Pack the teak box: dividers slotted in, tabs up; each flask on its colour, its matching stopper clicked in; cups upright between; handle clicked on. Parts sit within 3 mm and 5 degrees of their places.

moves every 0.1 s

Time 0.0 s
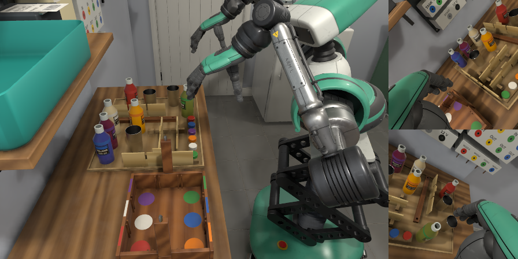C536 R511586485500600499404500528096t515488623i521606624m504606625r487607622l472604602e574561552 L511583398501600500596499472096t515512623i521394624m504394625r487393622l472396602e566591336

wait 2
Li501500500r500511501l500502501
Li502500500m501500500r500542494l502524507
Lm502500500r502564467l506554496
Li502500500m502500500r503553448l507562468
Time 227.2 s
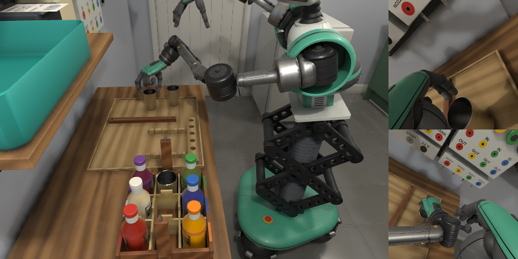C536 R495569509500600499401500516096t515488623i521606624m504606625r487607622l472604602e550550581 L449638510488598486594515529059t515490625i524416626m506416625r490460566l479461560e519599448

L500512500t500496500i500505500m500505500r500500501l500499500
L500508500t500496500i500505500m500505500
Lt500501500i500505500m500505500r500500501l500500501
Lt500498500i500501500m500501500
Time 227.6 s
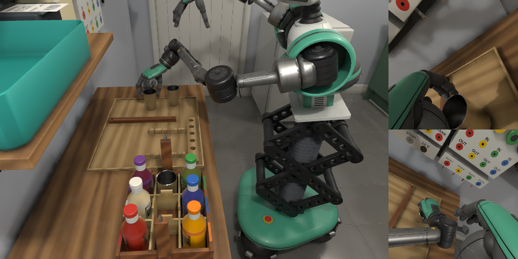C536 R495569509500600499401500516096t515488623i521606624m504606625r487607622l472604602e550550581 L449641510488598486594515529052t515487625i524420626m506421625r490460566l479460560e519600448

Lt501491499i500503499m500503499r500500498l500500498
Lt501483497i499505499m500505498r500500497
Lt501482497i499507499m500507498l501500497
Lt501482497i499510499m500509498r500500497l501500497
Lr500500497
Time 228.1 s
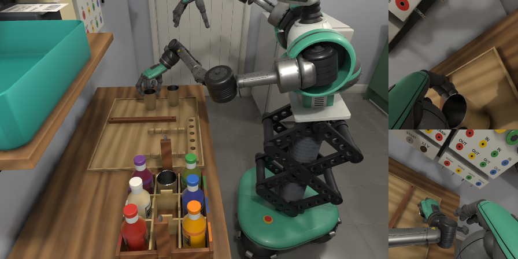C536 R495569509500600499401500516096t515488623i521606624m504606625r487607622l472604602e550550581 L449641510488598486594515529048t515484624i524421625m506421625r490460563l479460557e519600448

Lr500500497l500500498
L501494500r500500497l500500498
L502483499e497490497
L506477496r500500497l500499498
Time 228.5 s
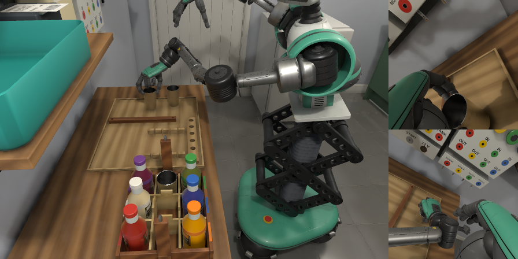C536 R495569509500600499401500516096t515488623i521606624m504606625r487607622l472604602e550550581 L450638510488598486594515529048t515485624i524421625m506421625r490460560l479460554e519599447

L513479491
L520486485
L524494477r499499498l500499498
L524498471
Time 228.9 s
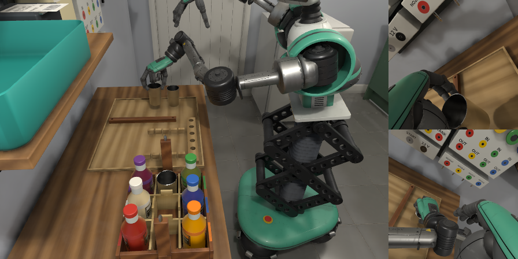C536 R495569509500600499401500516096t515488623i521606624m504606625r487607622l472604602e550550581 L457631504488598486594516529048t515485624i524421625m506421625r490460558l479459552e518599438

L518497467
L509491463r500498499e503498464
L499484459e503492463
L493478456e505490464
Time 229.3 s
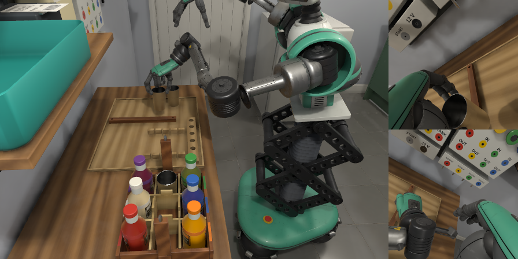C536 R495569509500600499401500516096t515488623i521606624m504606625r487607622l472604602e550550581 L462629490488598486594516529048t515485624i524421625m506421625r490458556l478459551e520598422

L490475454e506490466
L489472453500498500500e508488467
L491473453500496500500e509488470
L493473453500496500500e510488471
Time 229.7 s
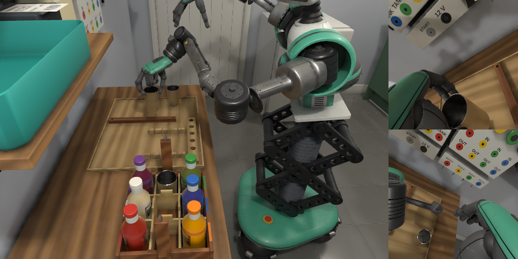C536 R495569509500600499401500516096t515488623i521606624m504606625r487607622l472604602e550550581 L458617468489598486594515532048t515485624i524421625m506421625r490458556l478459551e524594407

L496474452499496499500e511489472
L498475451499495499500e513489472
L500476451500494500500e515489473
L502477450500494500500e517490473
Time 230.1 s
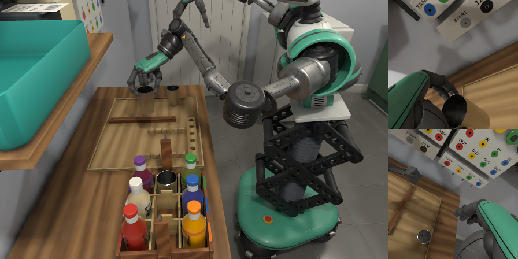C536 R495569509500600499401500516096t515488623i521606624m504606625r487607622l472604602e550550581 L458606447490598485591515539048t515485624i524421625m506421625r490458556l478459551e530589395

L504478450500494500500
L505480449500494500500
L506481449500494499500
L507483449500494499500
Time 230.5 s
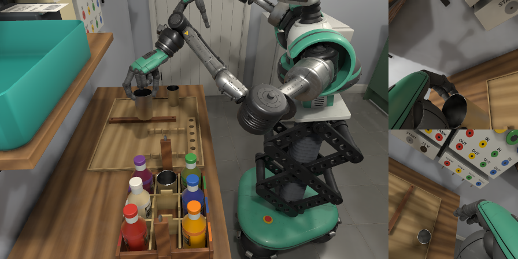C536 R495569509500600499401500516096t515488623i521606624m504606625r487607622l472604602e550550581 L460598425492599485587514546048t515485624i524421625m506421625r490458556l478459551e539586384

L508484448500494500500
L509486448500493500500
L510488448500493500500
L511491447500493500500e528491481
